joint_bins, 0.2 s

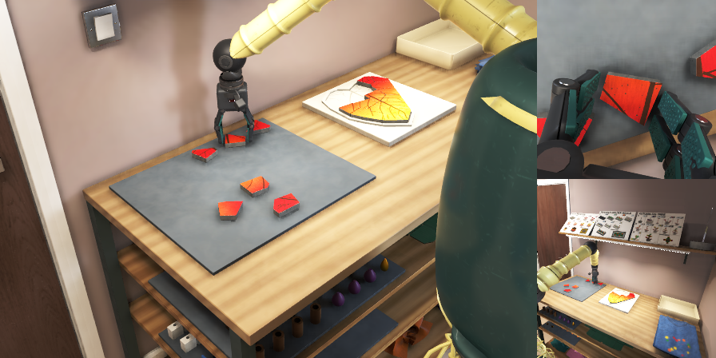R joints 116 7 29 74 -38 -52 76, 896 -63 35, 1 0 -100, 67 74 0, 68. Torso joints 596. Base. Camera -217 861 855, 60 -57 -56, -70 -71 -3

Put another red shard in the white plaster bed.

128 128 128 128 128 128 128 107 128 128 128 128
